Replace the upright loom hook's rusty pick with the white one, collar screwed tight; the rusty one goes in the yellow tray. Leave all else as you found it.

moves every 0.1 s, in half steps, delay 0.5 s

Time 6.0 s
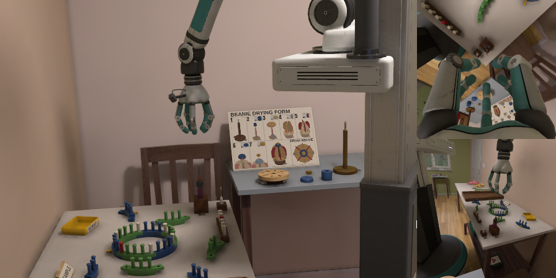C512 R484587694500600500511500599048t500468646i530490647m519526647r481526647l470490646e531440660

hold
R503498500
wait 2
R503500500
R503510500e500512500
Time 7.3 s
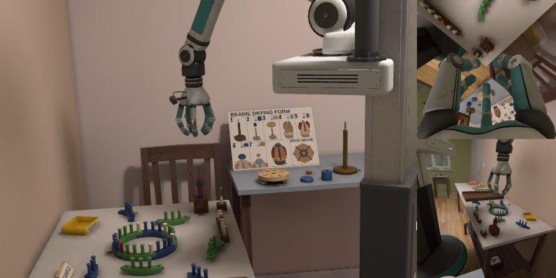C512 R485590695500600500511500599048t500468647i530490647m519526647r481526646l470490646e531444661

R503542500e499544501
R501540501e499542501
R500538500e500540500
R501536499e500540500
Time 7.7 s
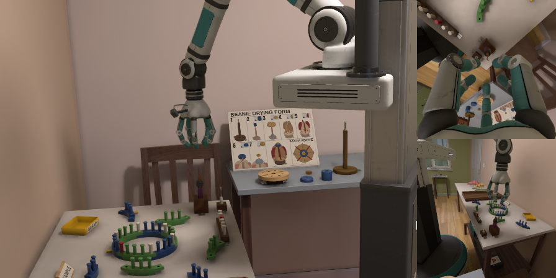C512 R485601694500600500511500599048t500468647i530490647m519526647r481526646l470490646e530454661

R503538500e500540500
R503538500e500540500
R503538500e500540500
R501538499e500540500
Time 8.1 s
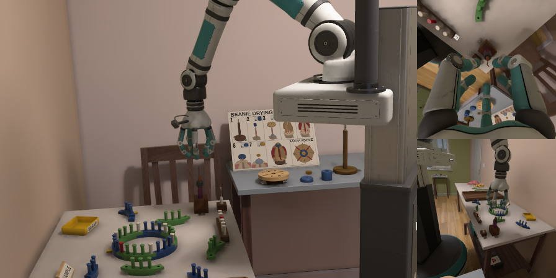C512 R485610695500600500511500599048t500468647i530490647m519526647r481526646l470490646e530463661

R501536499e500540500
R503530500e503536497
R501518501e504524496
hold
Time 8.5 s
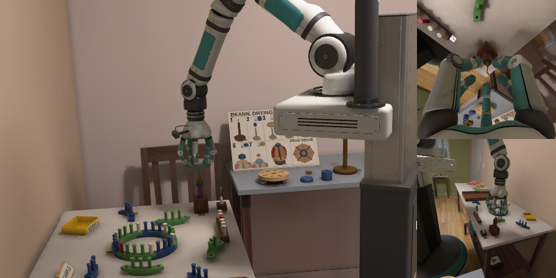C512 R485619694500600500511500599048t500468647i530490647m519526647r481526646l470490646e530472661

hold
hold
hold
hold
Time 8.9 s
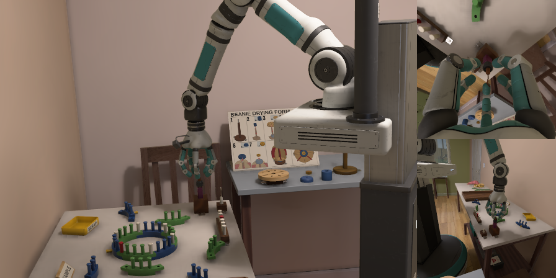C512 R485626694500600500511500599048t500468647i530490647m519526647r481526646l470490646e531479661

R503498500500524500500
R503498500500550500500
R503498500500572500500
R501500499500588500500
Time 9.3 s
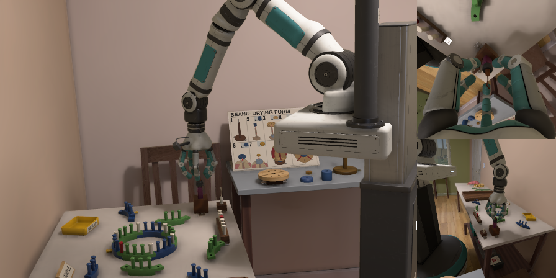C512 R485626695500600500511500599048t500468647i530490647m519526647r481526646l470490646e531479661

R501500499500596500500
R503500500500596500500
R503498500501596501500
R501498501501596501500
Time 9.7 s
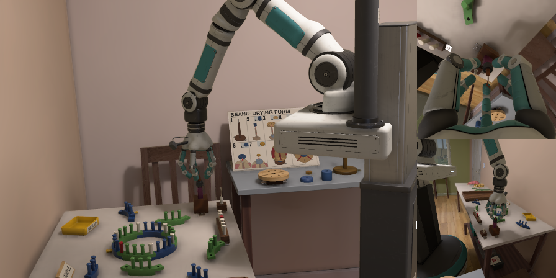C512 R485626695500600500543500590048t500468647i530490647m519526647r481526646l470490646e531479661

R500498500500596500500
R501498499500594500500
R501498499500580500500
R503498500500562500500
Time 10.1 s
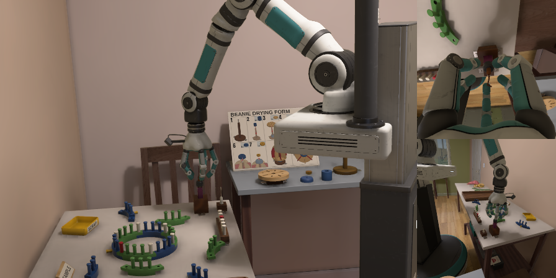C512 R485626695500600500592500539048t500468647i530490647m519526647r481526646l470490646e531479661

R503500500500536500500
hold
hold
hold
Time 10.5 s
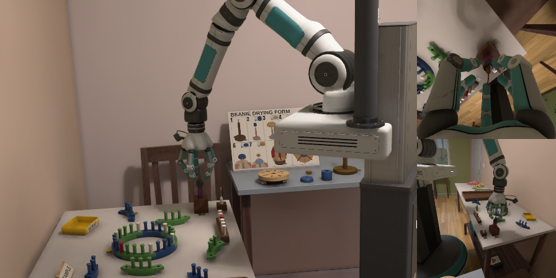C512 R485626694500600500596500473048t500468647i530490647m519526647r481526646l470490646e531479660

hold
hold
hold
hold
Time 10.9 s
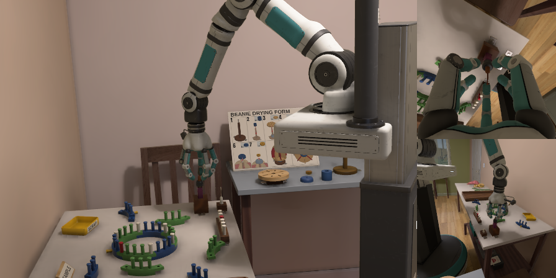C512 R485626694500600500591500459048t500468647i530490647m519526647r481526646l470490646e531479660

hold
hold
R501504501
R501512504
R502524506
R502532506
R501526504
R501516501
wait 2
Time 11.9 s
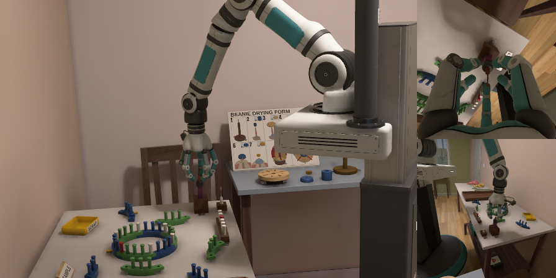C512 R485628695500600500591500459048t500468647i530490647m519526647r481526646l470490646e530481662

Rt500502500i499501500m499498500r501499500l501500500
R501500499t500505500i495502500m497496500r503496500l504502500
Rt500508500i492503500m495493500r505493500l508503500
R503500500t500510500i490503500m494491500r506492500l510503500
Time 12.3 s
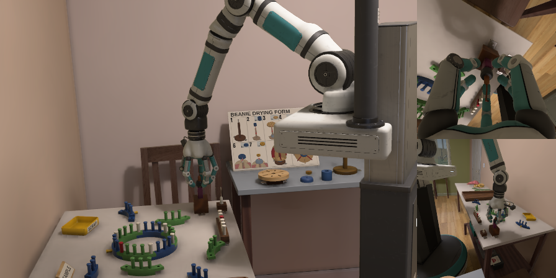C512 R485634696500600500591500459048t500468647i530490647m519526647r481526646l470490646e528484663

Rt500511500i489503500m493491500r507491500l511503500
Rt500503499i495502498m497495498r503496498l505501498
Rt500510495i485505492m491488492r509488493l514505493
Rt500516490i478507485m486480485r514481486l522507486
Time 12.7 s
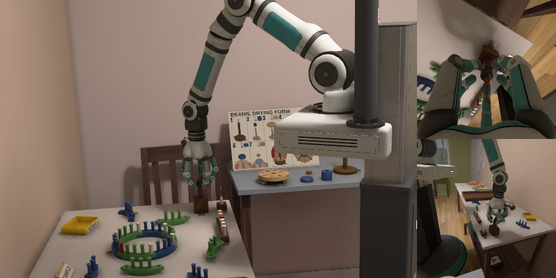C512 R485634696500600500591500459039t500473647i526492647m516522647r484523647l473492646e528485663

Rt500520488i474508482m483477482r516478483l526509483
hold
Rm483479482
Ri475508483l524508483
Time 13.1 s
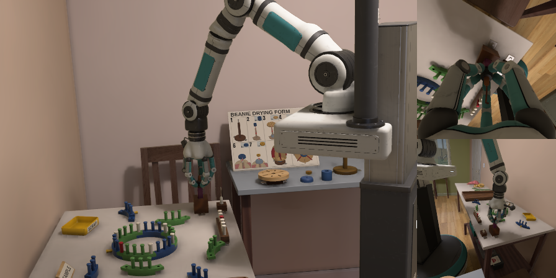C512 R485634696500600500591500459022t500481646i518494646m511515646r489516646l482494645e528485663

hold
hold
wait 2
R501498499500496500500
R501498499500472500500
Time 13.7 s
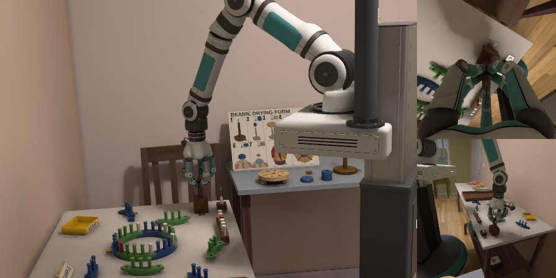C512 R485634696500600500591500459020t500482645i517495645m511514645r489514645l483495645e528485663

R503498500500446500500
R503498500500420500500
R503498500500404500500i474506483r518481483
R501498499500396500500
R501498499500396500500
